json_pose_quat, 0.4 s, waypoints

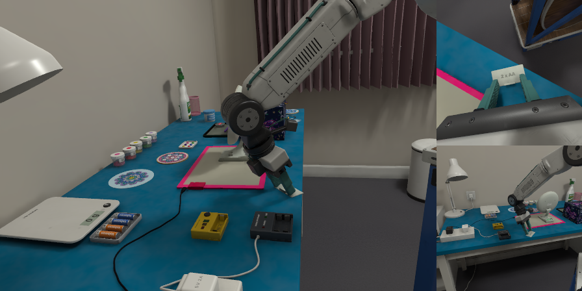R 505 549 18, -3 -45 -89, -100 7 -1, 44. Camera -26 1000 364, 84 -45 -32, -50 -86 -9
{"arm": {"position": [0.505, 0.549, 0.018], "rotation": [0.169, 0.664, -0.710, 0.161], "gripper": 0.044}}

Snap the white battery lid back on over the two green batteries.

{"arm": {"position": [0.505, 0.548, 0.018], "gripper": 0.004}}
